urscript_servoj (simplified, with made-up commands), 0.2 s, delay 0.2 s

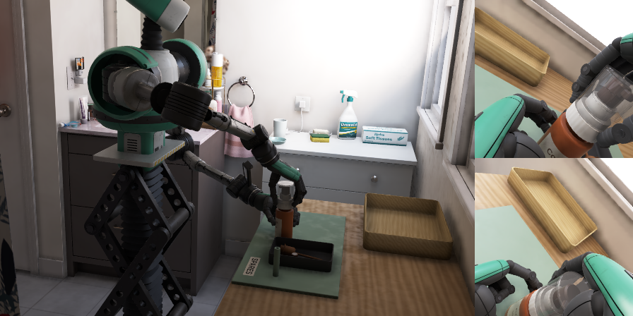R joints 91 40 -114 115 42 -50 73, 439 -44 983, 0 1 -100, 91 41 0, 40, tips 14 19 124, 21 75 126, 4 73 125, -12 67 122, -28 69 109. L joints -8 12 -32 98 -31 -11 116, 438 -38 915, 40 -86 -32, -91 -42 -1, 45, tips 15 -17 124, 24 -77 125, 6 -77 125, -10 -43 56, -22 -42 51. Torso joints 390. Base. Camera 657 -1541 1529, -23 94 -27, 97 25 4
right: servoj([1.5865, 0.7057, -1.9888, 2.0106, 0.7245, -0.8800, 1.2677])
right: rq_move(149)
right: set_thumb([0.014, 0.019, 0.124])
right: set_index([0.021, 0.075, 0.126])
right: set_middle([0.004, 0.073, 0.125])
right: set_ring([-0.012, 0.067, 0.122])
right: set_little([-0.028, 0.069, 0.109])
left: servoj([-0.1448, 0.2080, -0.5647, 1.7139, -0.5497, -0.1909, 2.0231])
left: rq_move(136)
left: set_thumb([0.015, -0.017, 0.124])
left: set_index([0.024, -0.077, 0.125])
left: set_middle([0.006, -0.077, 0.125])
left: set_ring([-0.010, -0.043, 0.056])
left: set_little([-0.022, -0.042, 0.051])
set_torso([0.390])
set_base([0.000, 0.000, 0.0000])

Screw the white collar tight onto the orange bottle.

right: servoj([1.4510, 0.4327, -1.8361, 1.8737, 0.7728, -1.6011, 2.0665])
right: rq_move(188)
right: set_thumb([0.019, 0.053, 0.113])
right: set_index([0.020, 0.052, 0.120])
right: set_middle([0.005, 0.061, 0.121])
right: set_ring([-0.012, 0.066, 0.122])
right: set_little([-0.028, 0.068, 0.109])
left: servoj([-0.1463, 0.2036, -0.5624, 1.7106, -0.5537, -0.1896, 2.0219])
left: rq_move(177)
left: set_thumb([0.018, -0.060, 0.109])
left: set_index([0.022, -0.054, 0.120])
left: set_middle([0.006, -0.056, 0.119])
left: set_ring([-0.011, -0.042, 0.056])
left: set_little([-0.021, -0.041, 0.052])
